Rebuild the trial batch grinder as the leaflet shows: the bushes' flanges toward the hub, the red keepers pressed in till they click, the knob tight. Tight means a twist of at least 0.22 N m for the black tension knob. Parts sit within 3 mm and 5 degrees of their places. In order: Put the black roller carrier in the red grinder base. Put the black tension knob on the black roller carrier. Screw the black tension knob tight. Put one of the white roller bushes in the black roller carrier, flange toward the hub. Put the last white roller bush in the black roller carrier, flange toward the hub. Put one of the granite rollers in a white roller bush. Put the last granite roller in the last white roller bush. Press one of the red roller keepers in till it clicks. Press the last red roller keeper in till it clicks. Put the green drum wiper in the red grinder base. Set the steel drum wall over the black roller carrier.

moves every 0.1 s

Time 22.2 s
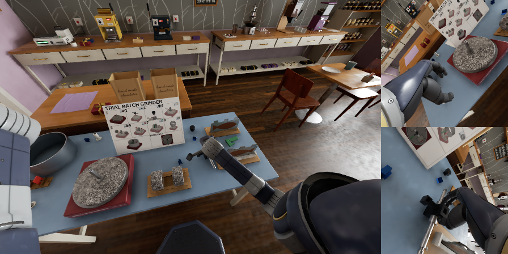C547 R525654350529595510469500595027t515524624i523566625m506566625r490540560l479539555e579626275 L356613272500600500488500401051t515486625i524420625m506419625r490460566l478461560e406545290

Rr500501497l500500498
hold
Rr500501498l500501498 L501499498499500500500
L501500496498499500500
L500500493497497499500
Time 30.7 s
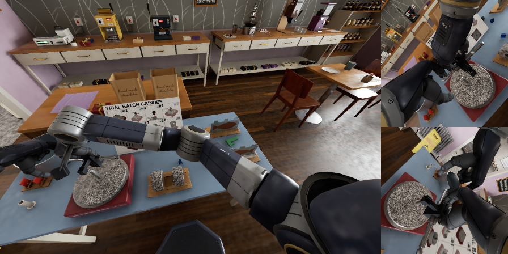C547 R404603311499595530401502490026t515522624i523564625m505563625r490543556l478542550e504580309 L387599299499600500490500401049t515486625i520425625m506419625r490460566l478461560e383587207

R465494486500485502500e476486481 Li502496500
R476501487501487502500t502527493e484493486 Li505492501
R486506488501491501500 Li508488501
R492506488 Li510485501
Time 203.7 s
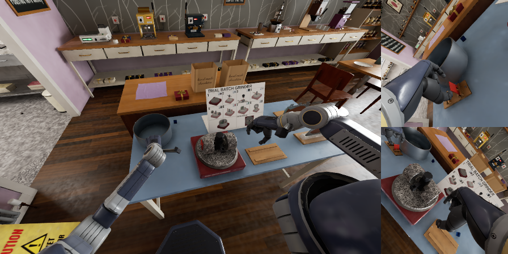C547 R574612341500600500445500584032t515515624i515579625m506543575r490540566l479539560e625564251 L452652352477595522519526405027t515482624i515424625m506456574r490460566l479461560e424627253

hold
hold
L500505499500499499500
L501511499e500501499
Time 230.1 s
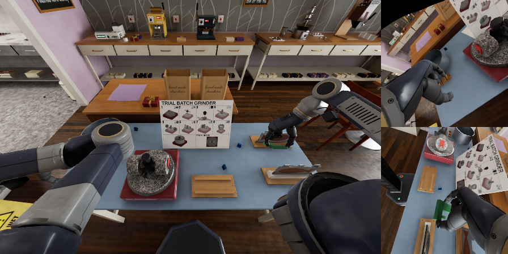C547 R591608328517593468408526529034t515514624i515581625m506545563r490543555l478542551e625556265 L388612299500600500488500401032t515485624i515421625m506456574r490460566l478461559e447573304

R476500489493486500500
R472500488491483499500
R472500487491483499500e493494527
R472499486491483498500
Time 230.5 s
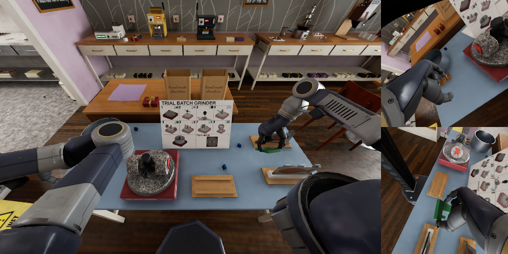C547 R581608323526589462404529503034t515514624i515581625m506545563r490543555l478542551e623555274 L388612299500600500488500401032t515485624i515421625m506456574r490460566l478461559e447573304

R472499485492483497500
R471500485492484497500
R471500486492484496500e485489532
R471500486492483496500e482482533
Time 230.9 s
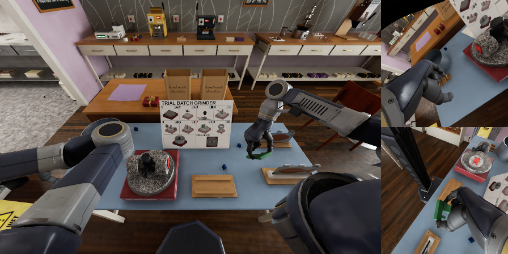C547 R569608316541582460409533475034t515514624i515581625m506545563r490543555l478542551e618552286 L388612299500600500488500401032t515485624i515421625m506456574r490460566l478461559e447573304

R471500486492483496500e480491534
R472500485492484496500e477494534
R473500486492484495500e473488534
R476500487494484494500e470490533
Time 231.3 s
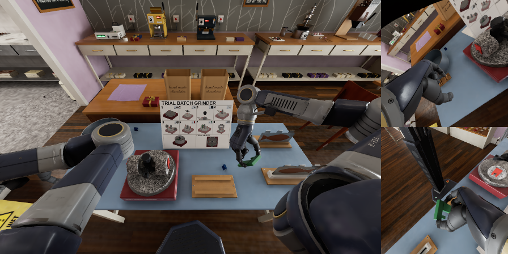C547 R558608310557574463422534448034t515514624i515581625m506545563r490543555l478542551e607547301 L388612299500600500488500401032t515485624i515421625m506456574r490460566l478461559e447573304

R478500488495483494500e470494530
R481500489495483493500e468492528
R483500490496484492500e463490527
R484501490496484492500e465494524
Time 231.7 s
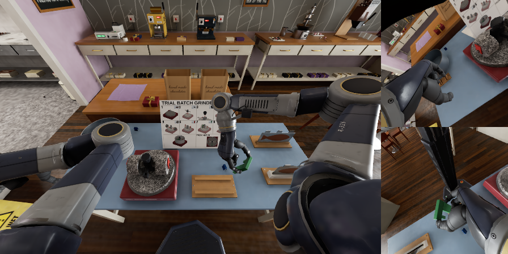C547 R550608306573564475442537428034t515514624i515581625m506545563r490543555l478542551e593543313 L388612299500600500488500401032t515485624i515421625m506456574r490460566l478461559e447573304

R486501490497484492500e460494522
R487501491497483492500e458490519
R487500491497483492500e459496517
R487500491497484492500e461504515
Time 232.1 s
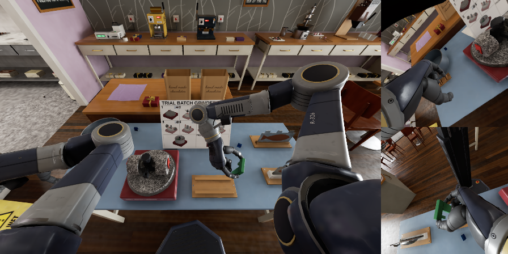C547 R544608303585553492468539414034t515514624i515581625m506545563r490543555l478542551e575540322 L388612299500600500488500401032t515485624i515421625m506456574r490460566l478461559e447573304

R488501491497484492500e459502512
R489501492498484492500e456498509
R490500492498485492500e459499506
R492500493498489495500
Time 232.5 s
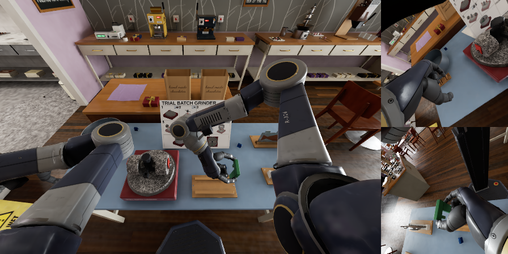C547 R539608301590541512495538408034t515514624i515581625m506545563r490543555l478542551e557540326 L388612299500600500488500401032t515485624i515421625m506456574r490460566l478461559e447573304

R495501495499493497500
hold
hold
hold
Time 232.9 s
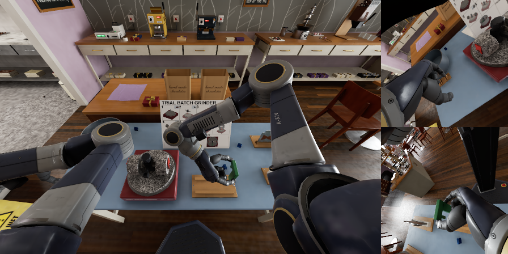C547 R538608300590539518502538407034t515514624i515581625m506545563r490543555l478542551e553541326 L388612299500600500488500401032t515485624i515421625m506456574r490460566l478461559e447573304

hold
hold
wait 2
R502500499
hold
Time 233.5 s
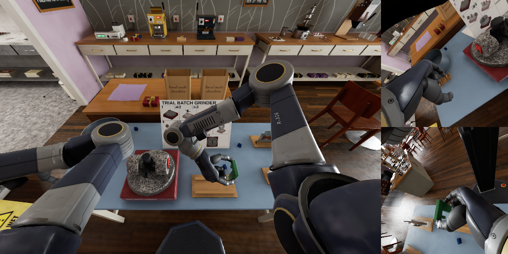C547 R538608300590539517502538407034t515514624i515581625m506545563r490543555l478542551e553541326 L388612299500600500488500401032t515485624i515421625m506456574r490460566l478461559e447573304

hold
hold
B500502500
B502509500
B504519500
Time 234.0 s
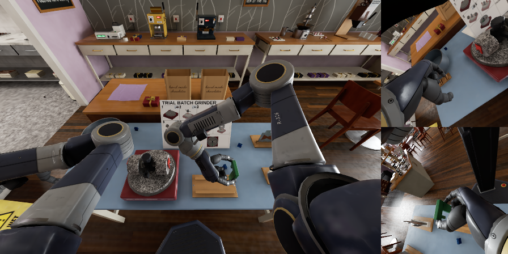C547 R538608300590539517501538407034t515514624i515581625m506545563r490543555l478542551e552541326 L388612299500600500488500401032t515485624i515421625m506456574r490460566l478461559e446573304

B506529500
R495499499500500499500 B508538501
B509546501
B510552501
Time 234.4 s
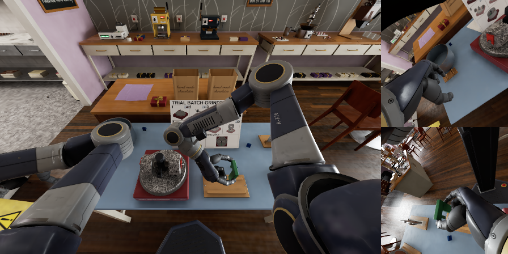C547 R538608300590539517502537407034t515514624i515581625m506545563r490543555l478542551e552541326 L388612299500600500488500401032t515485624i515421625m506456574r490460566l478461559e446573304

B512557500
B513560500
B512562501
R499499499 B512562501
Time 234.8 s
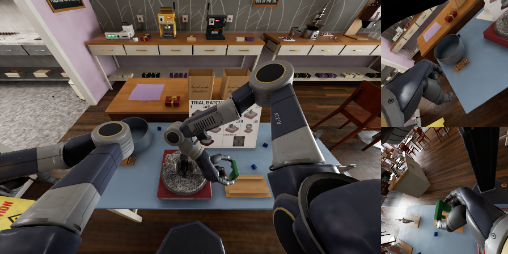C547 R538608300590539517502537407034t515514624i515581625m506545563r490543555l478542551e553541326 L388612299500600500488500401032t515485624i515421625m506456574r490460566l478461559e447573304

B512560501
B512557501
B511552501
B509545500
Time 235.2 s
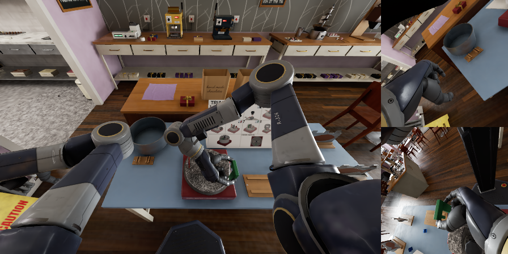C547 R539608300591539517502537407034t515514624i515581625m506545563r490543555l478542551e554541326 L389612299500600500488500401032t515485624i515421625m506456574r490460566l478461559e448573304

B507538500
B506530501
B504520501
B502510500
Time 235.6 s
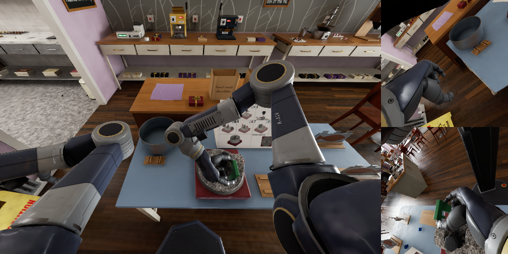C547 R539608300591539517502537407034t515514624i515581625m506545563r490543555l478542551e555541326 L389612299500600500488500401032t515485624i515421625m506456574r490460566l478461559e449573304

hold
hold
hold
hold
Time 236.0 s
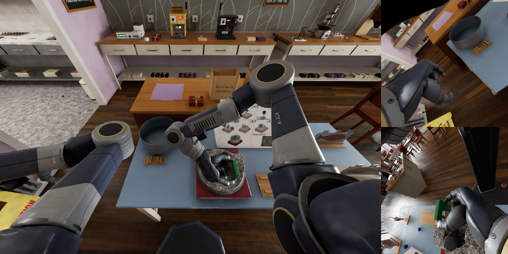C547 R538608300590539517502537407034t515514624i515581625m506545563r490543555l478542551e553541326 L388612299500600500488500401032t515485624i515421625m506456574r490460566l478461559e447573304

hold
hold
hold
hold
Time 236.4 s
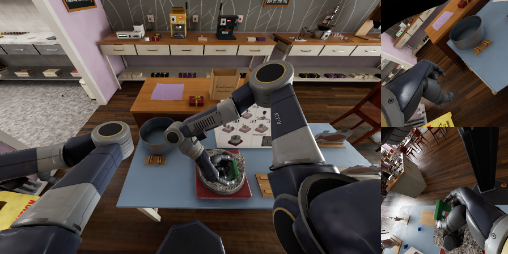C547 R538608300591539517502537407034t515514624i515581625m506545563r490543555l478542551e554541326 L388612299500600500488500401032t515485624i515421625m506456574r490460566l478461559e447573304

R501502499
R500514501
R499527503
R499532505e491520504
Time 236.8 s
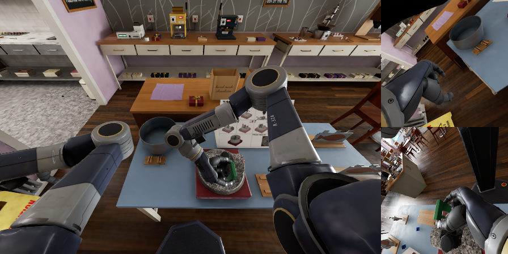C547 R538614301591539517502537407034t515514624i515581625m506545563r490543555l478542551e552546328 L388612299500600500488500401032t515485624i515421625m506456574r490460566l478461559e447573304

R499530506
R500517504
R501505501
R501500499500500501500
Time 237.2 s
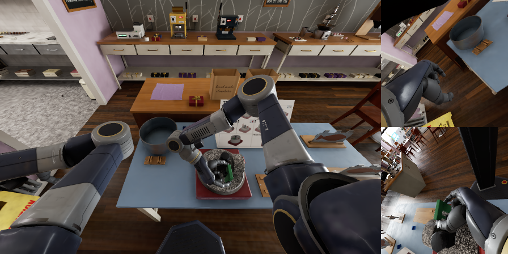C547 R538623303591539517502537407034t515514624i515581625m506545563r490543555l478542551e550551328 L388612299500600500488500401032t515485624i515421625m506456574r490460566l478461559e447573304

hold
hold
R500501499499500500500
R500503499497500500500
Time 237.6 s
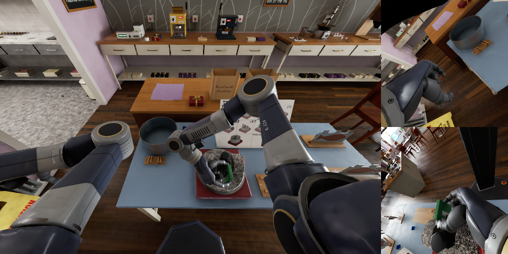C547 R538623303590539517501537407034t515514624i515581625m506545563r490543555l478542551e550552328 L388612299500600500488500401032t515485624i515421625m506456574r490460566l478461559e447573304

R500506499496501501500
R500508499496501501500
R500510500
R500511499
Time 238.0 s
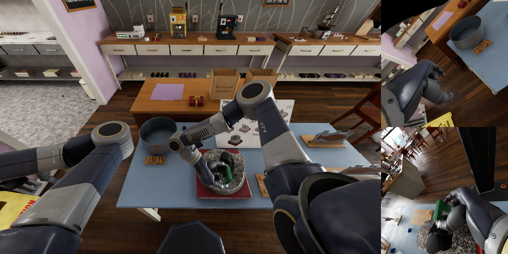C547 R537627303590541514500532405034t515514624i515581625m506545563r490543555l478542551e550555328 L388612299500600500488500401032t515485624i515421625m506456574r490460566l478461559e447573304

R500512499
R501513499
R501510499e495505500
R500506499
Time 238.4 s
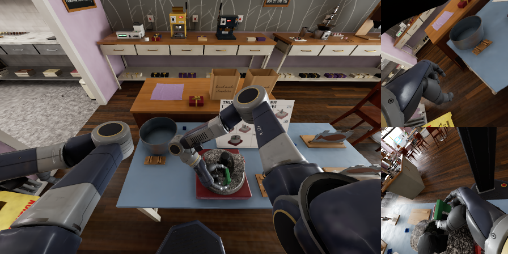C547 R537632303590540514500532405034t515514624i515581625m506545563r490543555l478542551e548559329 L388612299500600500488500401032t515485624i515421625m506456574r490460566l478461559e447573304

hold
hold
hold
R501500499t500518497i501481497
